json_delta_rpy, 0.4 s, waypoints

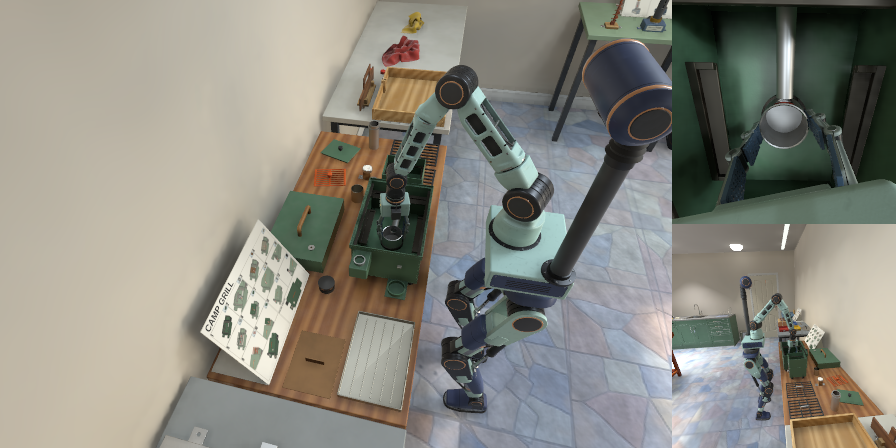R 404 -99 83, 0 0 -100, -96 -26 0, 71. Base. Camera 301 971 1304, 19 -65 -74, -97 -23 -5

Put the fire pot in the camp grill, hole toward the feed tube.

{"arm": {"position": {"x": -1.0, "y": 0.2, "z": -1.0}, "rotation": {"roll": 0.0, "pitch": -0.1, "yaw": 0.5}, "grip": 0.64}, "base": {"forward": 0.0, "left": -0.2, "turn_left": 0.0}}
